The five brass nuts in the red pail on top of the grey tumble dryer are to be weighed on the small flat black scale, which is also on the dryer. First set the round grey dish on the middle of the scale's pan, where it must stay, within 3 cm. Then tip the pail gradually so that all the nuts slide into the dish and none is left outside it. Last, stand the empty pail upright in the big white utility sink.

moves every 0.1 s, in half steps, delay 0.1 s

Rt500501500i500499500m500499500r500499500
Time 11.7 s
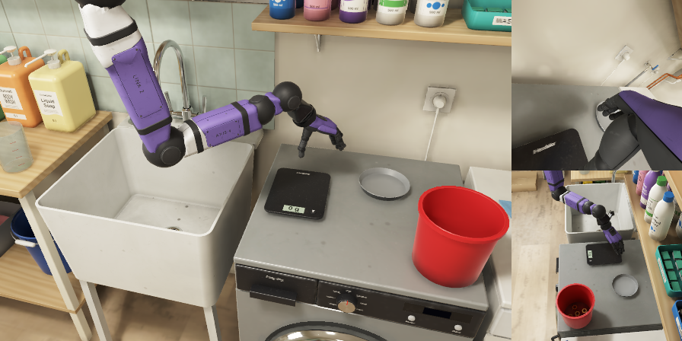C535 R542668517502600505591496541093t515490622i521603619m504605623r487605619l472601598e445629460

R513502495501502496500t500509500i500492502m500491500r500491500l500494503
R535506490502504489500t500512500i500490503m500488500r500488500l500492504
R559512481504506482500t500511500m500488500r500489500l500493504
R578514476506508476500t500511500i500491502m500488500r500490500l501494503
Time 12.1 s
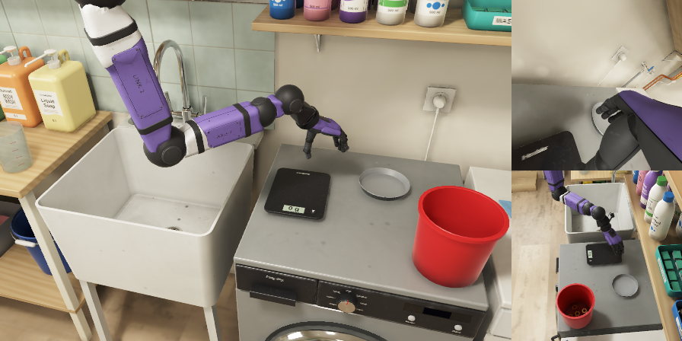C535 R547669515507600506592491539080t515500622i521595621m504595623r488595620l472595602e446629460

R586520473506508476500t500511500i500490501m500488500r500489500l501493503
R586528473506508476500t500509500i500489501m500488500r500490500l501491503
R578534476505506479500t500507500i500487500m500488500r500490500l500490503
R565542479503506484500t500505500i500488500m500495500r500490500l500489503
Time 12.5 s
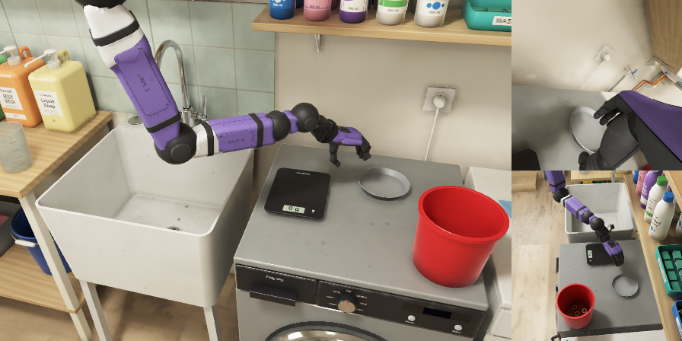C535 R566674510524597510591474533055t515512622i521583623m504580623r488582620l473586605e452628461

R548542485502504489500t500505500i500497500m500495500r500495500l500494501
R529538492t500506500i500497500m500497500r500496500l500495501
R515524495t500498500i500498500m500499500
R506510498t501506498i500491499m500496499
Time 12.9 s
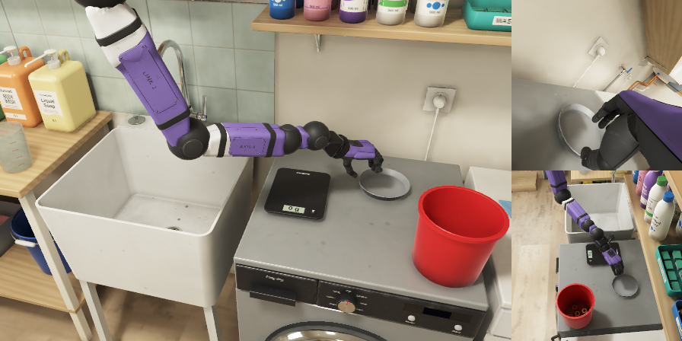C535 R575682508530595510590468531041t515519622i521575623m504574623r488575620l472577607e459626462

Rt500501500i500499500m500499500
Rt500507499i500498500m500498500
Rt499500500i500501500r500498500l500499500
R498508507t500504500i500499500m500498500r500497500l500497500
R496522518499498498500t501508499i500496500m500497500
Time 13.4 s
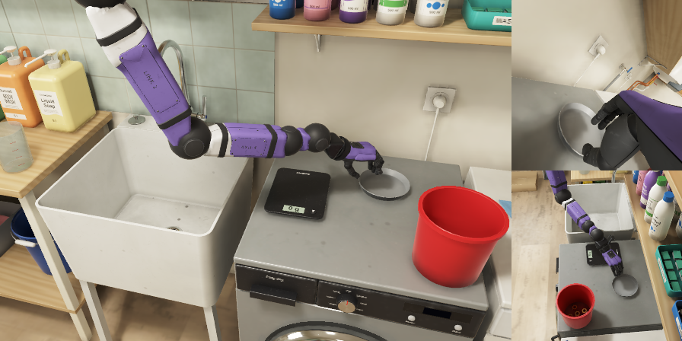C535 R575682508530595510590468531034t515522621i521570623m504571623r488572620l472575608e460625463

R496534523499496498500t500503500i500499500m500499500
R495542517t500508498i500495499m500497499
R496540508t499498501i500502500m500501500
R497534503m500501500
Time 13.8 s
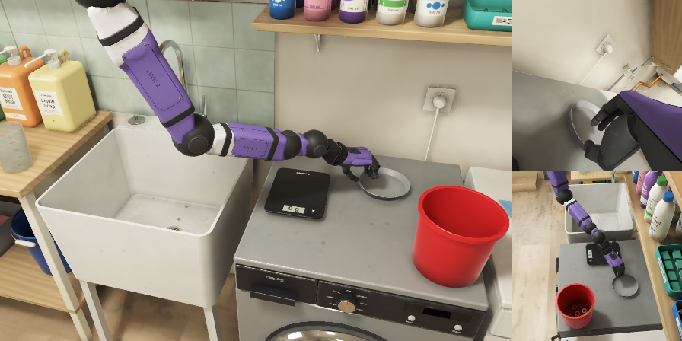C535 R574690511531595511589468533023t515529621i521567622m504568622r488571620l472572608e461625464

R500522500
hold
R500502500
hold
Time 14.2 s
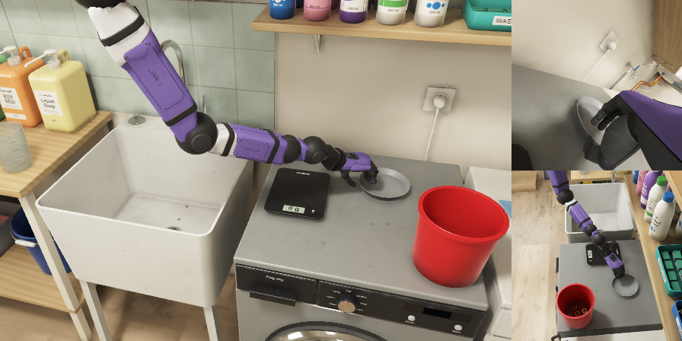C535 R574694512531595511589467533029t515526622i521570623m504570623r488571620l472572608e463624465

hold
R502502499
R503506501
R504508501
R505510502
R504510501
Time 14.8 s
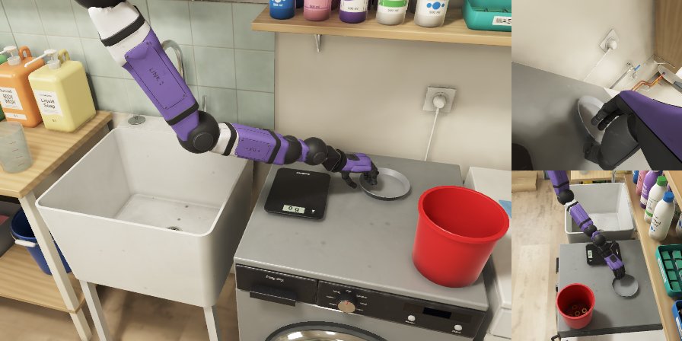C535 R575695512531595511589467533029t515526622i521570623m504570623r488571620l472572608e464623466

R503508501
R498510501
R500500500
hold
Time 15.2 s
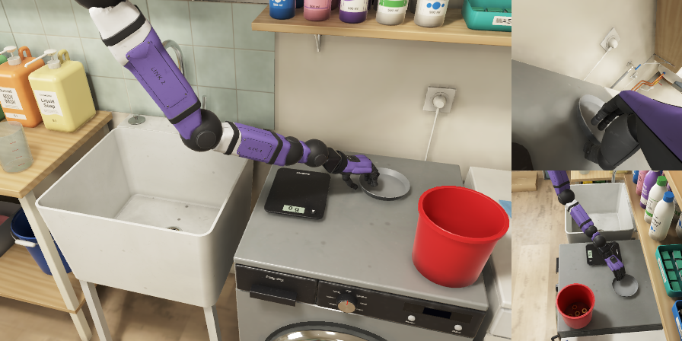C535 R575696512531595511589467532028t514526622i521570623m504570623r488571620l472572608e466623466

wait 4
R498502501t501502500i500499500m500499500r500497500l500496500
Rt500505500i500496500m500496500r500494500l500493500
R498504501m500496500r500494500l500493500
Rt500504500i500496500m500496500r500494500l500494500
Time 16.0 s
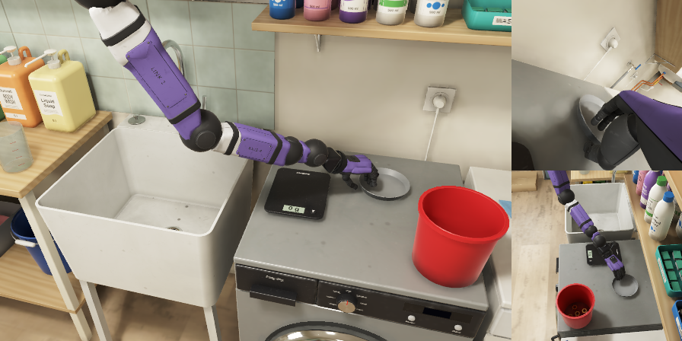C535 R575696512531595511589467533026t515528622i521568623m504568623r488568620l472569608e466623466

R502504499t500504500i500496500m500496500r500494500l500496500
Rt500504500i500496499m500496500r500494500l500496500
R499504498t500503500i500495499m500496500r500494500l500496500
Rt500503500m500496500r500494499l500496500
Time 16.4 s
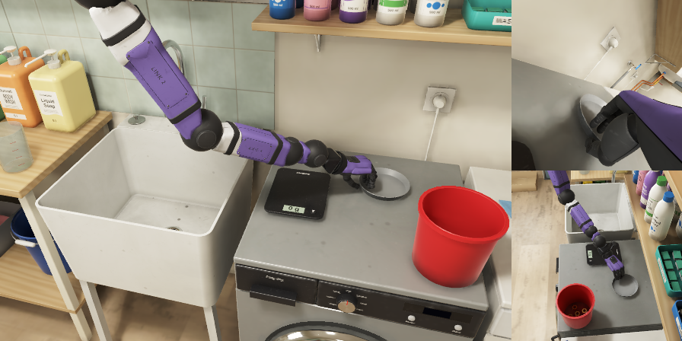C535 R575697512531595511589467533014t515534622i521563623m504563623r488560620l472562608e466623466

Rt500503500i500499500m500496500r500494499l501496500
Rt500503500m500496500l501496500
Rt500503500m500495500l500496499
Rt500503500i500499500m500495500
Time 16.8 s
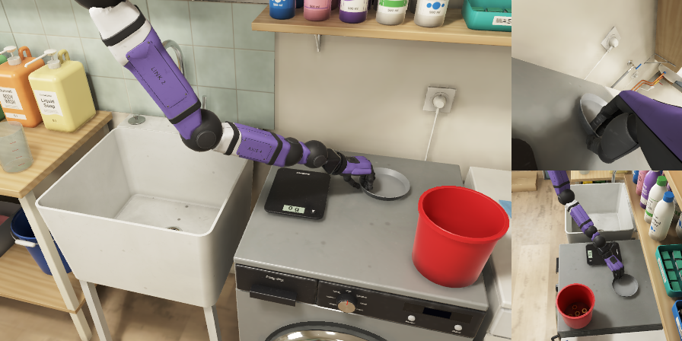C535 R575697512531595511589468533006t515538622i521560622m504558623r488553619l473557607e466623466

Rt500503500i500501500m500495500l500498500
Rt500504500i500504500l500501500
Rt500503498i500501500m500499499r500501500
Rt501512495i499495499m500497498
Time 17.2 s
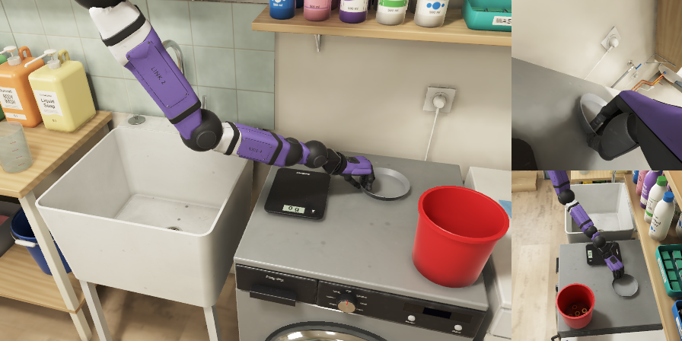C535 R575697512531595511589467533002t515540622i521562622m504553623r488552619l472554607e466623466

Rt502519490i499489497m500494496
Rt502519490i499489497m501493496
Rt502518491m501492496
Rt501517492
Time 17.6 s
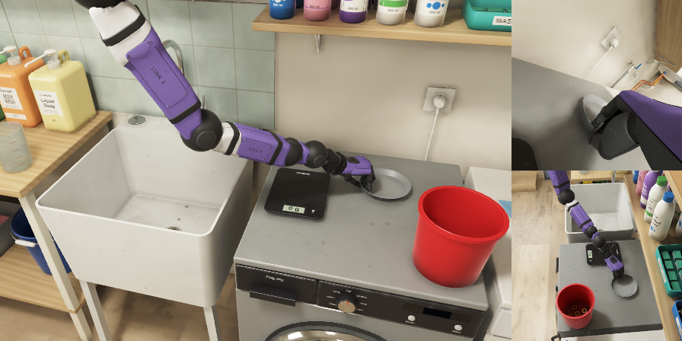C535 R575697512531595511589467533000t516544620i520559622m504554622r488553619l472555607e466623466

hold
R500498500
R491482499502498499500
R477462496
R447454489502496499500
R419454487501492497500
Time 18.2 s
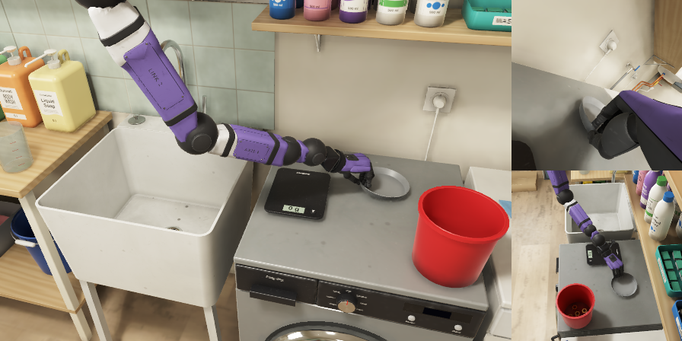C535 R573693511531594512588467533000t516544620i520559622m504554623r488553619l472555607e462625464

R398466484501490496500
R395472485502490495500
R393478488503490497500
R392486488503490497500
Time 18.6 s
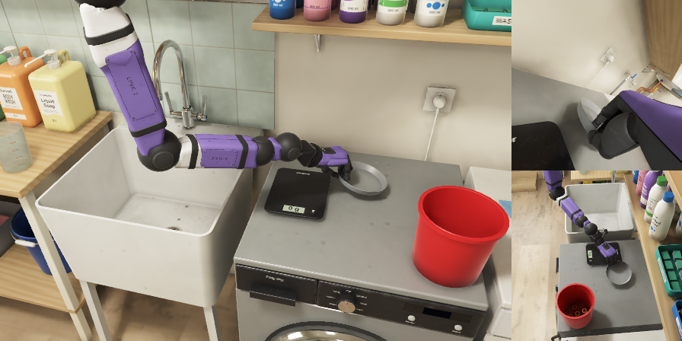C535 R554685508533593515585464538000t516545620i520560622m504554623r488554619l472555607e440630456

R392492490503490497500
R392496490501492497500t500516492i500489497m501491496r500499500
R399502490501494497500
R408508493501496497500
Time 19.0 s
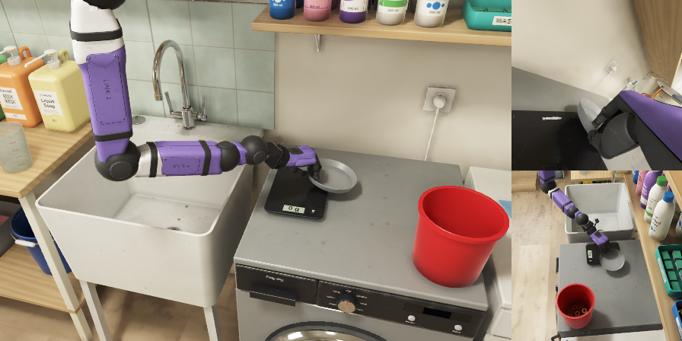C535 R531683505533593518582462543000t516545620i520560622m504554623r487554619l472555607e419630448

R430512495
R451512499
R477508500
R492504501
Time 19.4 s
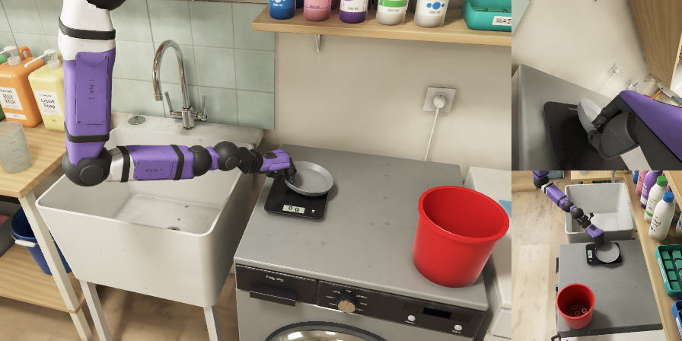C535 R515685504534592519581461544000t516544620i520559622m505554623r487553619l472555607e407627440

hold
Rt500515493m500490495
R500502500
R498508501
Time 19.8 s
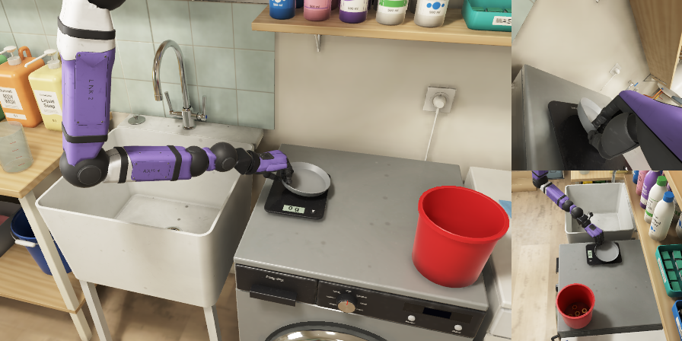C535 R514685504534592519581461544000t516544620i520559622m505554623r487553619l472555607e407626439

R494518502498498501500
R494524502499498503500
R497524503
R499522503
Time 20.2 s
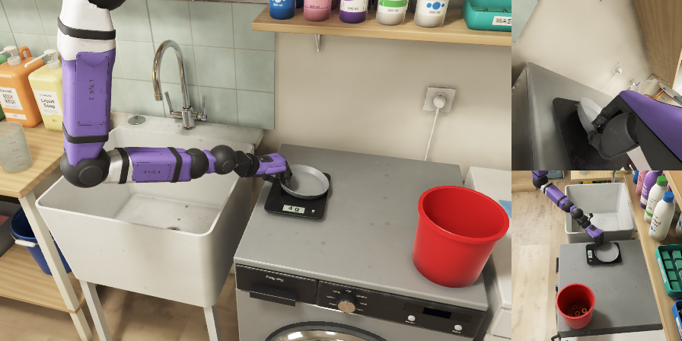C535 R513689504533593519581462545000t516544621i520559622m505554623r487553619l472555607e408627439

R498520501
R500512500
hold
hold
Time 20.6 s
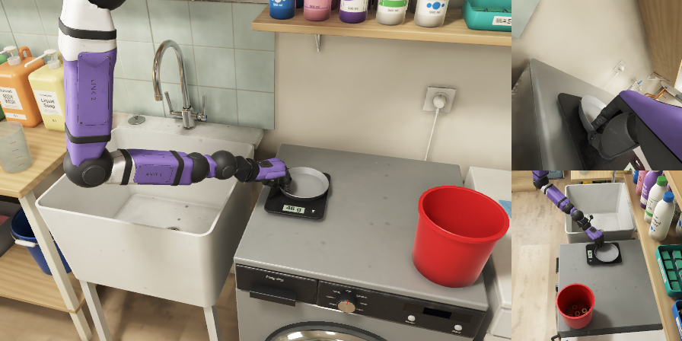C535 R513692505533593519581462545000t516544621i520558622m505553623r487553619l472555607e409627440

R499500498
hold
Rt499513494i500493498m500492496
Rt500505498i500497499m500497498
